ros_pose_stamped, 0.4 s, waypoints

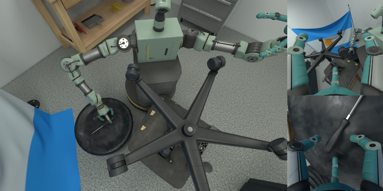R 371 -423 376, 39 21 -90, -80 -42 -44, 84, tips 0 -49 146, 44 26 147, -43 25 146. L 371 318 1156, 8 -99 -7, -99 -9 7, 142, tips 0 82 147, 71 -41 147, -71 -41 147. Camera 708 -187 1468, -42 7 -90, 13 99 2
right_pose: {position: {x: 0.3713, y: -0.4226, z: 0.3764}, orientation: {x: -0.835, y: 0.503, z: -0.114, w: 0.194}}
right_gripper: {position: 0.0839}
right_thumb: {thumb_x: 0.0000, thumb_y: -0.0493, thumb_z: 0.1464}
right_index: {index_x: 0.0444, index_y: 0.0258, index_z: 0.1465}
right_middle: {middle_x: -0.0426, middle_y: 0.0247, middle_z: 0.1463}
left_pose: {position: {x: 0.3711, y: 0.3180, z: 1.1558}, orientation: {x: 0.554, y: -0.478, z: 0.486, w: 0.478}}
left_gripper: {position: 0.1421}
left_thumb: {thumb_x: 0.0000, thumb_y: 0.0820, thumb_z: 0.1466}
left_index: {index_x: 0.0711, index_y: -0.0410, index_z: 0.1465}
left_middle: {middle_x: -0.0711, middle_y: -0.0410, middle_z: 0.1465}

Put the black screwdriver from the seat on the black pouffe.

right_pose: {position: {x: 0.3555, y: -0.4153, z: 0.4408}, orientation: {x: -0.837, y: 0.499, z: -0.114, w: 0.195}}
right_gripper: {position: 0.0858}
right_thumb: {thumb_x: 0.0000, thumb_y: -0.0509, thumb_z: 0.1464}
right_index: {index_x: 0.0434, index_y: 0.0258, index_z: 0.1465}
right_middle: {middle_x: -0.0439, middle_y: 0.0255, middle_z: 0.1464}
left_pose: {position: {x: 0.3709, y: 0.3182, z: 1.1558}, orientation: {x: 0.554, y: -0.478, z: 0.486, w: 0.478}}
